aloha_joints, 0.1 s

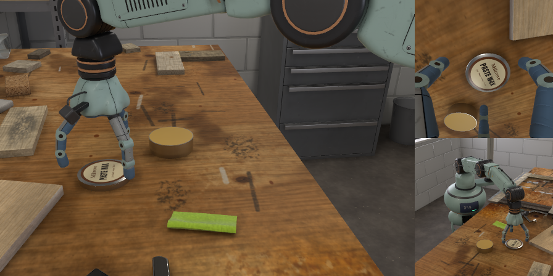R joints -10 65 31 -2 76 19, 682 116 49, 1 0 -100, 99 -17 1, 126, tips 0 -71 147, 61 35 146, -61 35 146. Torso joints 279. Camera 148 537 401, 54 -73 -43, -80 -60 1
[-0.167, 1.133, 0.534, -0.028, 1.332, 0.339, 0.89, 0.000, -0.071, 0.147, 0.061, 0.035, 0.146, -0.061, 0.035, 0.146, 0.279]

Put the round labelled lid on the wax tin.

[-0.163, 1.186, 0.459, -0.019, 1.354, 0.376, 0.89, 0.000, -0.072, 0.146, 0.062, 0.036, 0.146, -0.062, 0.036, 0.146, 0.279]
